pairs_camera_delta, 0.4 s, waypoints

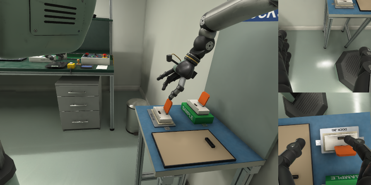R 124 -5 665, -55 79 27, -17 -42 89, 72, tips 0 -46 145, 23 102 129, 0 44 146, -23 102 129. L -413 -191 779, 79 54 29, 7 40 -91, 126, tips 0 76 145, 23 -74 147, 0 -74 147, -23 -74 147. Base. Camera 425, 7 -92 -40

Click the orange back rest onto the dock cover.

R: position x=-7 y=-4 z=-17 rotation rx=-0.3 ry=-0.1 rz=+0.0 grip=+1 thumb thumb_x=+0 thumb_y=+0 thumb_z=+0 index index_x=+0 index_y=-1 index_z=+1 middle middle_x=+0 middle_y=+0 middle_z=+0 ring ring_x=+0 ring_y=-1 ring_z=+1 | L: position x=+0 y=+0 z=+1 rotation rx=+0.1 ry=+0.0 rz=+0.0 | base forward=+0 left=+0 turn_left=+0.0
